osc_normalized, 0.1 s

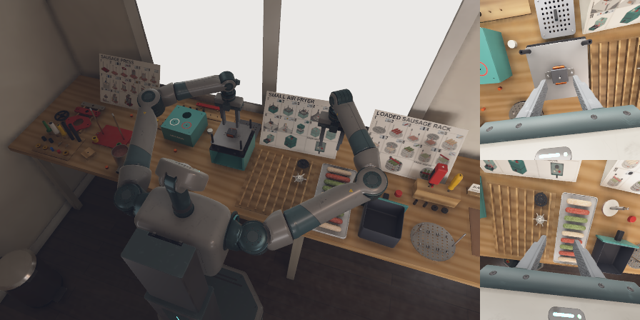R 624 -401 318, 0 0 -100, 0 -100 0, 62. L 683 85 245, 0 -1 -100, 1 -100 1, 60. Base. Camera -409 -407 1446, 58 24 -78, 34 -94 -4

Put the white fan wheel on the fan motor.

[0.000, 0.000, 0.000, 0.000, 0.000, 0.000, 0.03, 0.000, 0.000, 0.000, 0.000, 0.000, 0.000, 0.07, 0.000, 0.000, 0.000]
